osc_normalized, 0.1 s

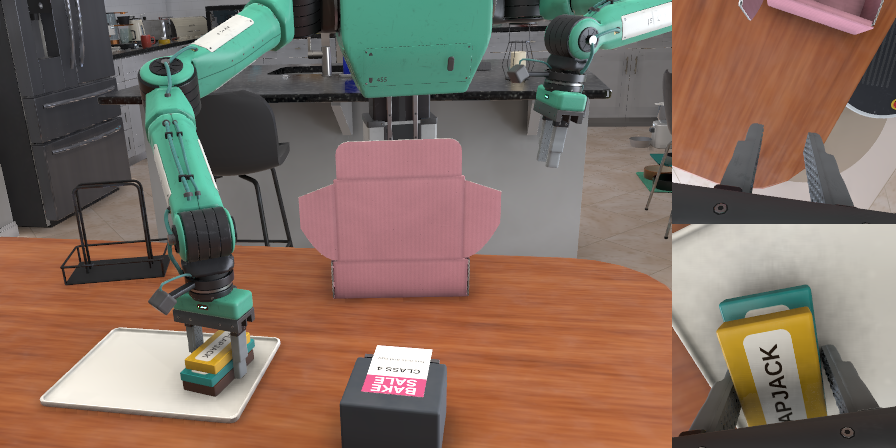R 699 -408 19, 0 0 -100, -46 -89 0, 61. L 452 176 241, -1 -14 -99, -100 1 1, 34. Base. Camera 1579 -271 542, -94 5 -33, 7 100 -5

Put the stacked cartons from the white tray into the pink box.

[0.000, 0.000, 0.000, 0.000, 0.000, 0.000, -0.09, 0.000, 0.000, 0.000, 0.000, 0.000, 0.000, 0.38, 0.000, 0.000, 0.000]
